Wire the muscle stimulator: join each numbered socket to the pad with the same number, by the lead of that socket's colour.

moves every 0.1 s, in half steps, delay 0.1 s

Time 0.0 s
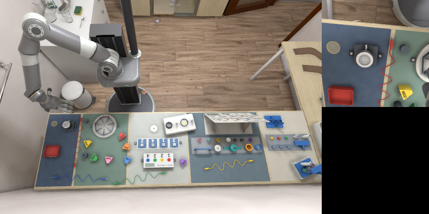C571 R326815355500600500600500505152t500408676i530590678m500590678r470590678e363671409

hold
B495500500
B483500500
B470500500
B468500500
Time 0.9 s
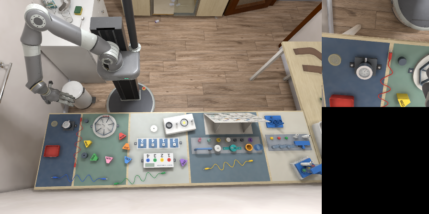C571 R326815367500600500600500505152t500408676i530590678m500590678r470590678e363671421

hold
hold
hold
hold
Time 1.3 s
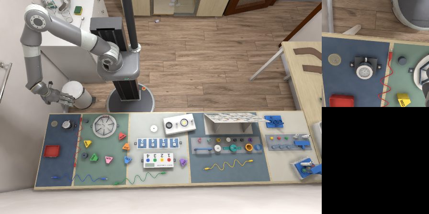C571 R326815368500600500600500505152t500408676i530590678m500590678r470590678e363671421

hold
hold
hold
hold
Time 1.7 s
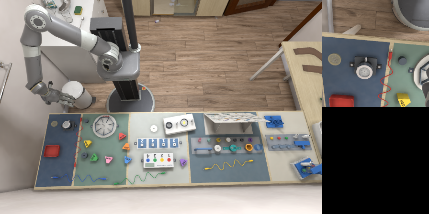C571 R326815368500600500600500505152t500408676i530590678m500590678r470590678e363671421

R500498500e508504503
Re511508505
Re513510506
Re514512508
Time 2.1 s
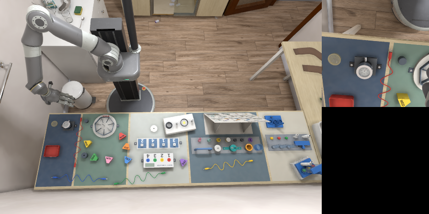C571 R326815368500600500600500505152t500408676i530590678m500590678r470590678e365673422

Re517516507
Re520516509
Re523518509
Re523522509
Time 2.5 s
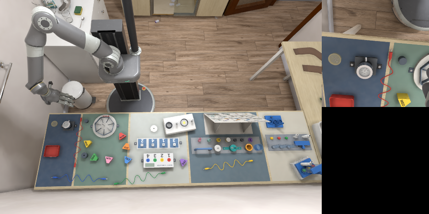C571 R326815368500600500600500505152t500408676i530590678m500590678r470590678e369676424

R500498500e524522507
Re524522507
Re524524507
Re523526506
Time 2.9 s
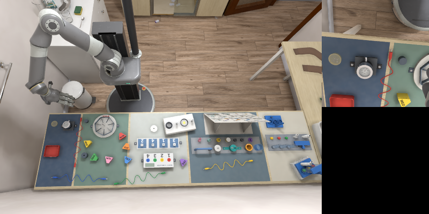C571 R326814368500600500600500505152t500408676i530590678m500590678r470590678e374681425

Re524526504
Re524526504
Re524526504
R500502500e522526503
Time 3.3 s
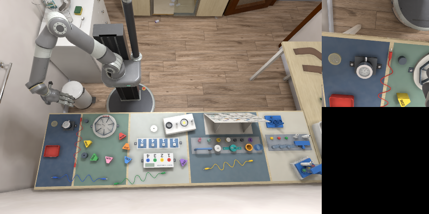C571 R326814368500600500600500505152t500408676i530590678m500590678r470590678e380687426

Re520524502
Re516522501
Re514518500
Re510514500
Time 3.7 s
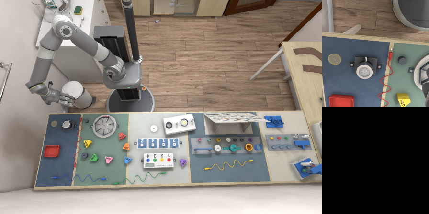C571 R326815368500600500600500505152t500408676i530590678m500590678r470590678e384692427

hold
R500502500e503506500
hold
hold
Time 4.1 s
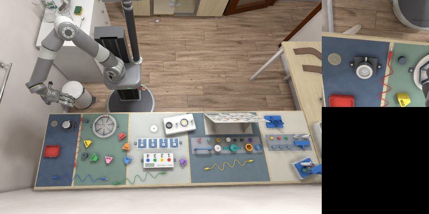C571 R326815368500600500600500505152t500408676i530590678m500590678r470590678e385693427

hold
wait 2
R500500500i500506497r500506497
Ri500517492r500517492
Ri500524487r500524487
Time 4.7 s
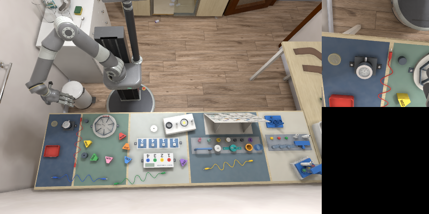C571 R326815367500600500600500505152t500408676i530597675m500590678r470597675e385693427

Ri500526483r500526483
Ri500518486r500518486
Ri500511491r500511491
hold
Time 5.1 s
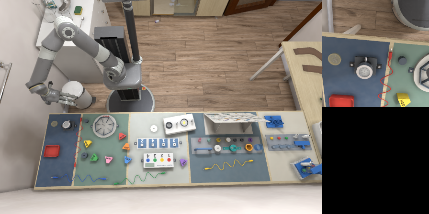C571 R326815367500600500600500505152t500407676i530623658m500590678r470623658e385693427

hold
R504480488500510500500t500504500m500496500e515494486
R506458475500520500500t500512500m500488500e530486472
R508446461500528500500t500511500m500489500e535484464
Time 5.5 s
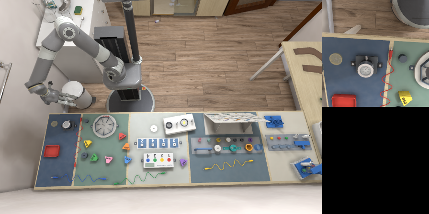C571 R326810365500600500600500498148t500413677i530625656m500584679r470625656e388691424

R508444454500534500500t500510499m500490499e530488465
R509450452500538500500t500508499m500490499
R509458452500538500500t500507500m500489500
R511464449500538500500t500507500m500488500
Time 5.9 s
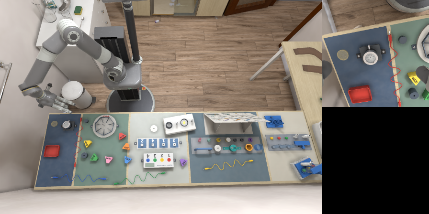C571 R328799355500600500595500470123t500424676i530625656m500570678r470625656e393690418

R511472449500538500500t500507500m500488500
R511478449500538500500t500507500m500488500
R511484449500538500500t500508499m500488500
R511488449500538500500t500508500m500488500
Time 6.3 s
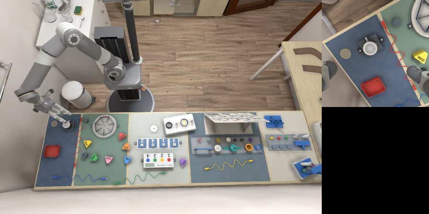C571 R331794343500600500582500443100t500432676i530625656m500555678r470625656e392690413

R513492450500538500500t500509500m500488495
R512498452500536500500t500509500m500488489
R511500454498536499500t500510499m500487483
R511502454498538499500t500510500m500489488
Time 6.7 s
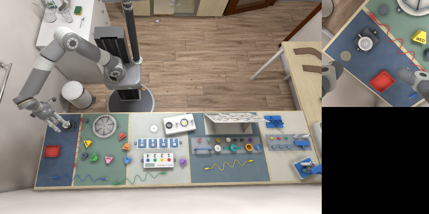C571 R333793333500600500563500422072t500442676i530625656m500537667r470625656e389692407

R512502455500538500500t500510499m500490493
R512504455499538502500t500512492m500490498
R511506456499538502500t500512487m500494499
R510508458500538500500t500512484m500495500
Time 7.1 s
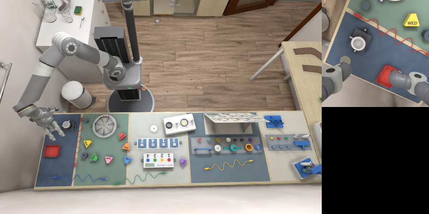C571 R336794322500600500534500406043t500459667i530625656m500526660r470625656e388695401

R511510456500538497500t500511489m500497500e483516476
R510510458500538497500t500509494
R509512460498538496500t500507498
R509514462497536493500t500505500
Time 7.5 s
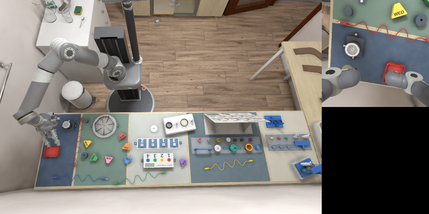C571 R338796313502600500508500400031t500469657i530625656m500523660r470625656e384698395

R509516462499536492500t500505501
R506516463496538492500t500504500i500499501m500497499r500499501
R508518464496536492500t500507498i500495504m500491496r500495504
R510518465494536491500t500501499i500499500m500498499r500499500
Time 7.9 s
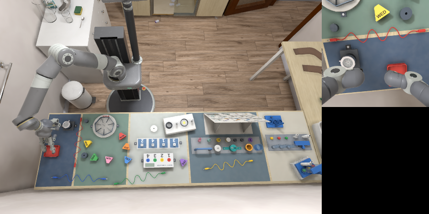C571 R340800305508600497480498402022t500475657i530624658m500520659r470624658e381702389

R508522464494538491500t500501501i500501499m500503502r500501499
R507522466492536490500
R507524469491536491500t500500501m500503501
R506524470490536493500
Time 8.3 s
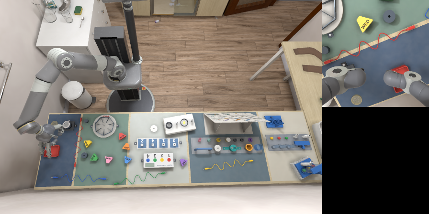C571 R341805297513599489453497412024t500475658i530625657m500522660r470625657e379705386

R509524470491536491500
R510526468489536492500
R509526470487536494500e492504504
R508526471487536494500e492502504
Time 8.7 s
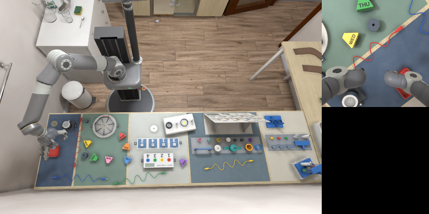C571 R343811290514596478430494429024t500475658i530625657m500522660r470625657e378707385

R508528471487536494500
R508532471486536495500
R510532472485534497500
R510532472485534497500
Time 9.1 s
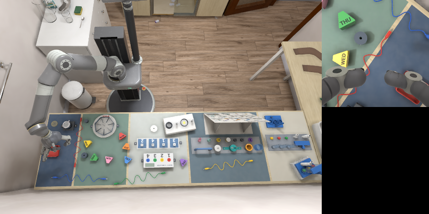C571 R345817284511593465413492451024t500475658i530625657m500522660r470625657e378707385

R510534472485536497500
R510538472484536499500
R508540474483534500500
R510542475482534502500
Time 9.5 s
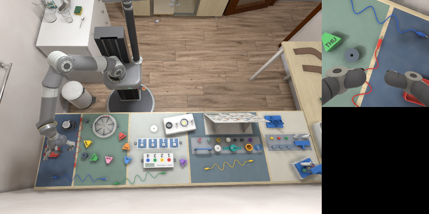C571 R347826277502588453403490477024t500475658i530625657m500522660r470625657e380707382

R509544477483536503500
R511548478485536504500
R511552478485536504500
R511556478484534506500
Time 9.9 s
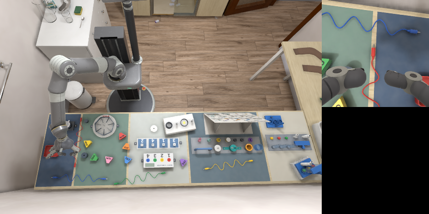C571 R348836272486582445401487506024t500475658i530625657m500522660r470625657e383709375

R508560481484534509500
R509566484486536510500
R509570484486534510500
R508568489489530509500
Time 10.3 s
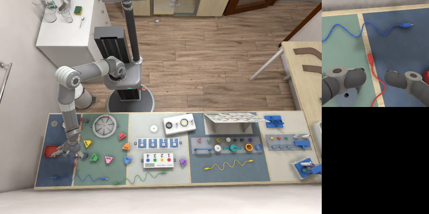C571 R350850268467575442407485533024t500475658i530625657m500522660r470625657e390717361

R503562495493524507500
R502552497495516507500
R502540497
R501522498499502502500
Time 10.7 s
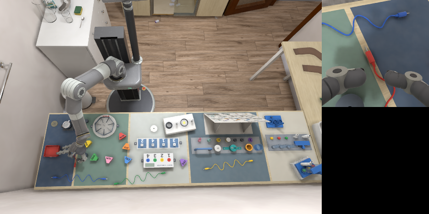C571 R350861267457571444412483545024t500475658i530625657m500522660r470625657e393726351

hold
hold
hold
R484516474
